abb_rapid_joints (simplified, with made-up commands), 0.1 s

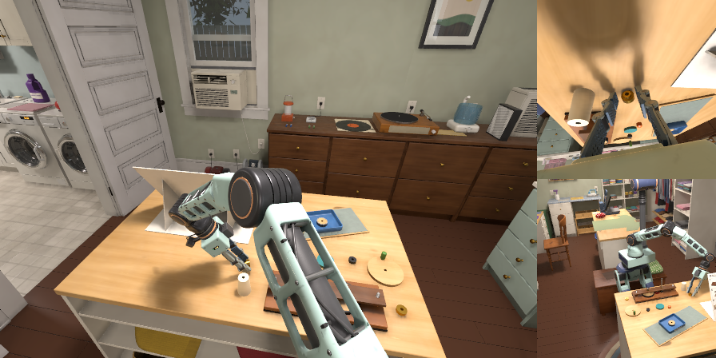R joints -20 59 22 73 -49 74 -43, 570 189 27, 9 -50 -86, 98 19 -1, 40. Torso joints 386. Base. Camera 10 131 685, 85 -4 -52, -4 -100 0
MoveAbsJ [-20.0,59.4,21.9,72.6,-49.0,73.6,-42.6], v10, fine, tool0;
g_MoveTo 39.8;
Set_torso [385.7];
Set_base [0.0,0.0,0.0];

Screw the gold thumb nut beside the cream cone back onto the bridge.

MoveAbsJ [-5.7,54.4,30.7,80.4,-42.7,62.1,-50.0], v600, fine, tool0;
